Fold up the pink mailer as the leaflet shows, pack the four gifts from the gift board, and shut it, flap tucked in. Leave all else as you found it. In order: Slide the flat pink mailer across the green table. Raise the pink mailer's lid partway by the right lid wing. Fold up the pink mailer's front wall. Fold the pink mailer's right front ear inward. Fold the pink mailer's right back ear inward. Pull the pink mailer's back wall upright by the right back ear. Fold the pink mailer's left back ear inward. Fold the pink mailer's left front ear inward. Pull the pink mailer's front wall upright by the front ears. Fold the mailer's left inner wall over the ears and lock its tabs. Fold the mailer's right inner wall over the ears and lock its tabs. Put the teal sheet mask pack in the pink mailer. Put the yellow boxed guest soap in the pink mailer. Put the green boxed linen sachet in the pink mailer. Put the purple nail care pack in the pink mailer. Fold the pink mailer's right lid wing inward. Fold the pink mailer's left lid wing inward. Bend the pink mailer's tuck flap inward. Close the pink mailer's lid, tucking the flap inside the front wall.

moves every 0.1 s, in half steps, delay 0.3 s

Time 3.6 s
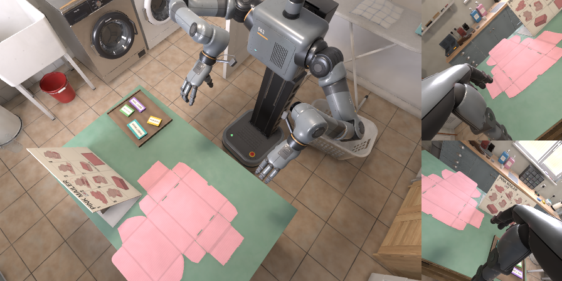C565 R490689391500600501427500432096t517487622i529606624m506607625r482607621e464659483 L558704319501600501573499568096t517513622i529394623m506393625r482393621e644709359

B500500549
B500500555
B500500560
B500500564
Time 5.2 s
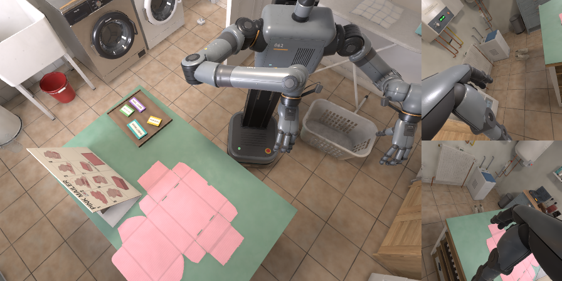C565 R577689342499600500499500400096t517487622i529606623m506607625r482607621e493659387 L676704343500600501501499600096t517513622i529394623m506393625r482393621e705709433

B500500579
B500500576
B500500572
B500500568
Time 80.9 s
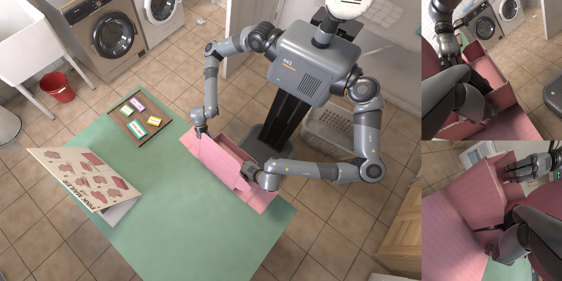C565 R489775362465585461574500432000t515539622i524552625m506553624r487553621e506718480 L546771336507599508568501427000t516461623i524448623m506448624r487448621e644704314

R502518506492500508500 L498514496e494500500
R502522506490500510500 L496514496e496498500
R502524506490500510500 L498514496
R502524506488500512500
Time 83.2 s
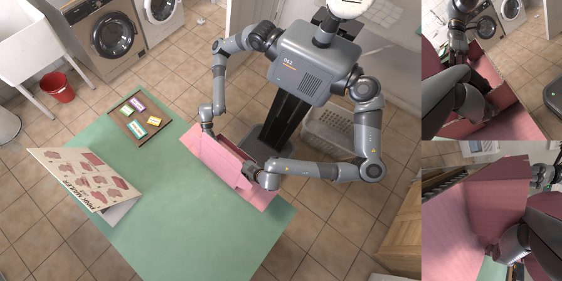C565 R490775363451569446574500433000t514538622i524551625m506553624r487553621e514721487 L546772336507599508569501428000t516463623i524447624m506447625r487447621e643704314

Lt501511500i501488501m500488500r499487500
Lt501514500i502484501m500485500r498483500
Lt500517500i502481501m500482500r498481500
Lm500487500
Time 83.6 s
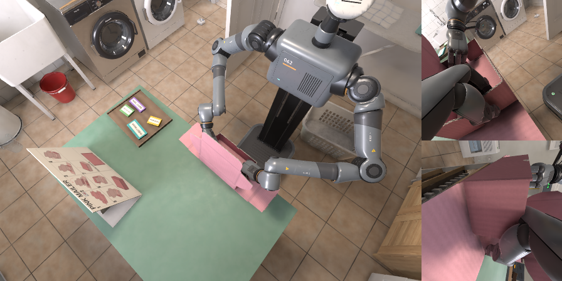C565 R490775363451569446574500433000t514538622i524551625m506553624r487553621e514721487 L546773336507599508569501428010t516468623i525441624m506441624r486441621e643704314

Lt500507500
Li500498500
Lr500499500
hold
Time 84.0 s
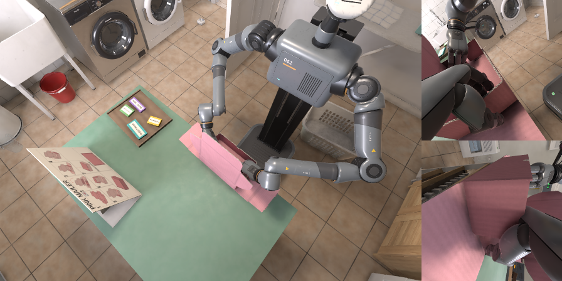C565 R490775363451569446574500433000t514538622i524551625m506553624r487553621e514721487 L546773336507599508569501428043t516483623i526423625m506424624r485423621e643704314

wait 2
L498500500
hold
L498498498
L498496498
L498476496
L498450494
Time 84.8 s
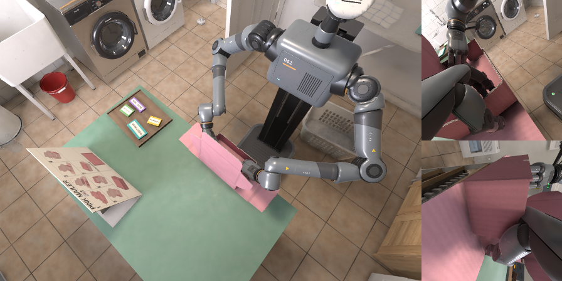C565 R490775363451569446574500433000t514538622i524551625m506553624r487553621e514721487 L546772336507599508569501428046t517485623i526422625m506422624r485422621e643704314

L492426496494496504500
L484414497488492510500
L474422499485488517500
L468440501481484523500
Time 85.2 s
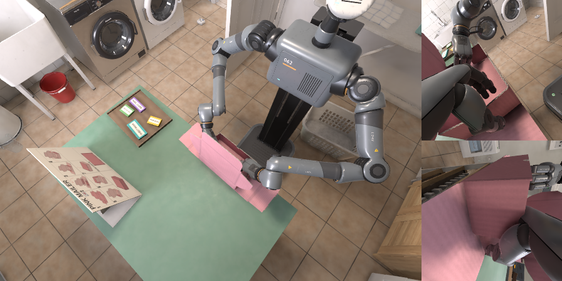C565 R490775363451569446574500433000t514538622i524551625m506553624r487553621e514721487 L545762335505600506570501429046t517485623i526422625m506422624r485422621e645700313

L466454503479482525500
L466460505479482525500
L462460501479484525500
L456460495479484525500
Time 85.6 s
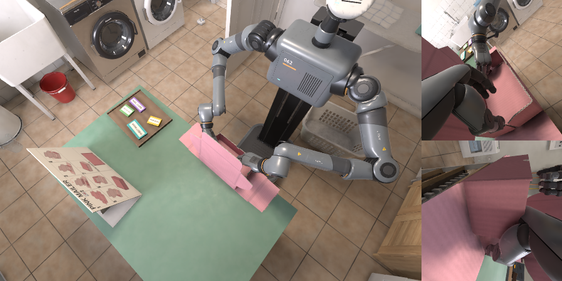C565 R490775363451569446574500433000t514538622i524551625m506553624r487553621e514721487 L539748335490599492577502437046t517485623i526422625m506422624r485422621e649697312

L449468480483488519500
L445480464488492512500
L444494450
L448504448
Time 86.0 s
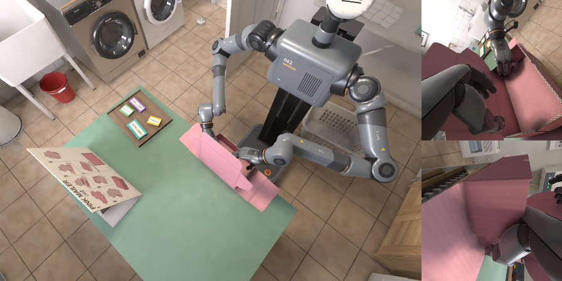C565 R490775363451569446574500433000t514538622i524551625m506553624r487553621e514721487 L528739332475593474584507446046t517485623i526422625m506422624r485422621e647700312

hold
L498502496r500499500
L531500519502500502500
L561500530506502502500
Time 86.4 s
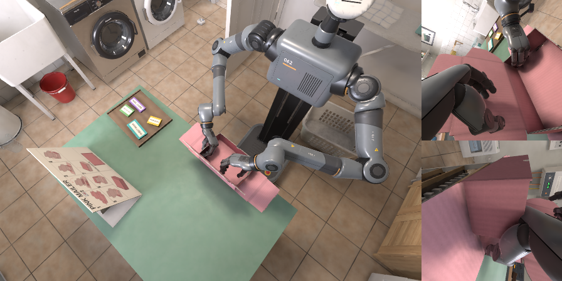C565 R490775363451568446574500433000t514539622i524552625m506553624r487553620e515721487 L520739325474593473584508446046t517485623i526422625m506422624r485423621e640699312

L583514515514506504500r500499500
L592532493524510507500
L597544477528510509500r500500499
L597546471530510507500r500501500
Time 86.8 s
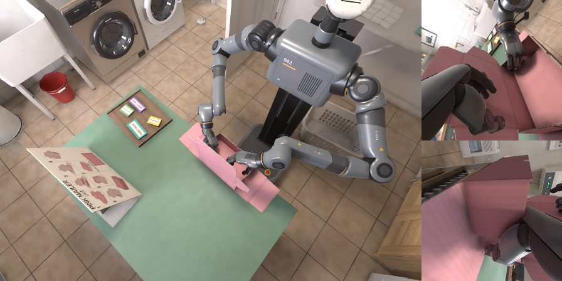C565 R490775363451569446574500433000t514538622i524551625m506553624r487553620e514721487 L534740329471594481582514444046t517485623i526422625m506422624r485421621e652698313

L591546469530512507500
L587548465530512509500
L581552461530512509500
L577558459532514509500
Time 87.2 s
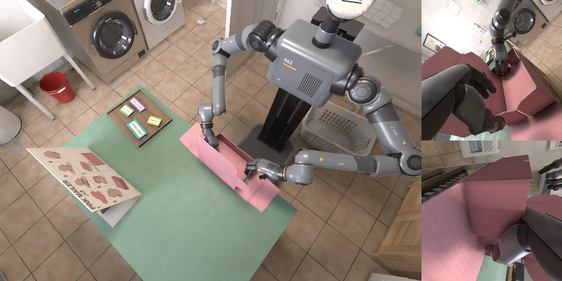C565 R490775363451569446574500433000t514538622i524551625m506553624r487553620e514721487 L555749323463593503576532443046t517485623i526422625m506422624r485422621e672690317

L573562458534514511500
L567564456534514511500
L557556462530512509500
L545544471524510507500e472534503
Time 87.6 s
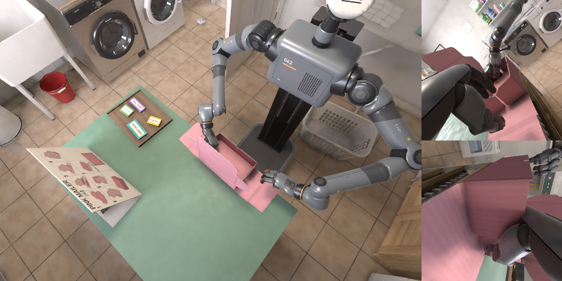C565 R490775363451569446574500433000t514538622i524551625m506553624r487553620e514721487 L570760316458587524569548445046t517485623i526422625m506422624r485422621e678698324

L527528483514506504500
hold
L500504500502500500500
hold
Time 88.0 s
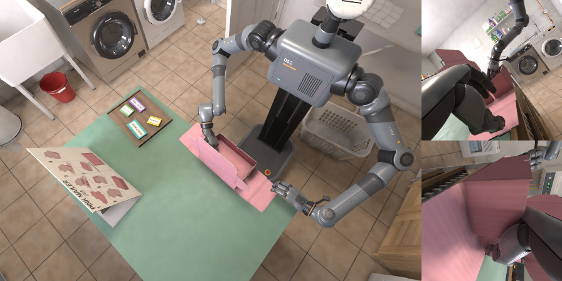C565 R490775363451569446574500433000t514538622i524551625m506553624r487553620e514721487 L580769311455579542562561451046t517485623i526422625m506422624r485422621e673706326

hold
L500520500502500500500
L500546502504500504500
L496552510506500506500
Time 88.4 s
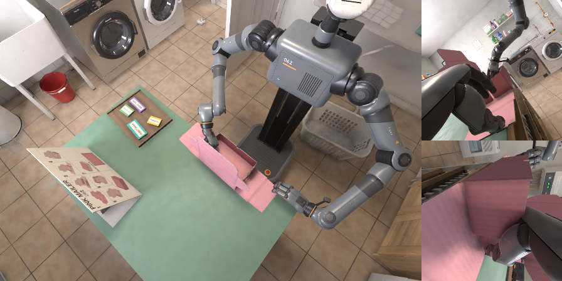C565 R490775363451569446574500433000t514538622i524551625m506553624r487553620e514721487 L580769311455579542561562451046t517485623i526422625m506422624r485422621e673707326

L488544514504500504500
L481520519
L475492523
L479462519498500496500e522476493
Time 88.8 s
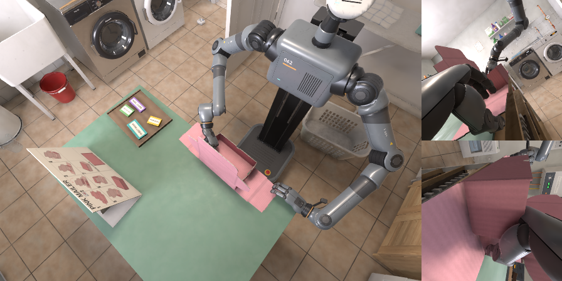C565 R490775363451569446574500433000t514538622i524551625m506553624r487553620e514721487 L579778313452576545559565453046t517485623i526422625m506422624r485422621e668713328

L484436513494500494500e532458487
L480418515490500490500e537444483
L473408527487500484500t500499500e533436481
L461408537485500482500e521434477
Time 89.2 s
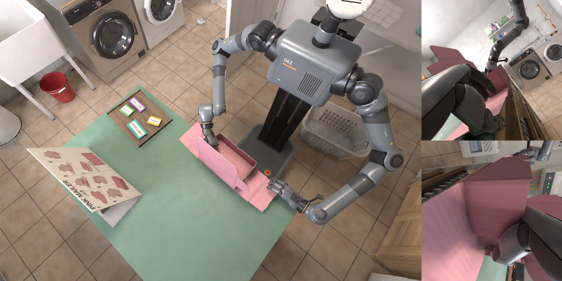C565 R490775363451569446574500433000t514538622i524552625m506553624r487553620e514721487 L575769317455578542561562451047t517485623i526422625m506422624r485422621e672709327

L450416548485500484500e505438474
R500524504 L442432554486500486500t500498500
L440446554488500486500
L442458552490500488500t500497500
